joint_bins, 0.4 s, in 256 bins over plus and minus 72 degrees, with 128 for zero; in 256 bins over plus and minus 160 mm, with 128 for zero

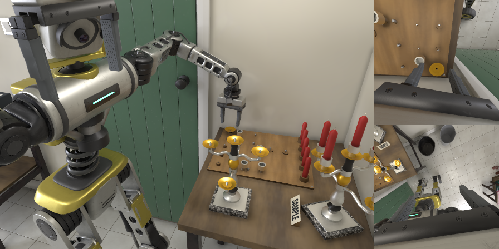R joints 165 39 -116 96 -32 110 -126, 286 -187 533, 0 0 -100, 0 -100 0, 110. L joints 73 103 -98 98 -89 64 -97, 258 560 71, 0 0 -100, -100 4 0, 61. Torso joints 448. Base. Camera 571 -433 648, -41 77 -50, 89 45 -3

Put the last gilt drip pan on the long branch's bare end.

128 128 128 128 128 128 128 255 126 125 124 119 131 122 125 140 128 128 128 128
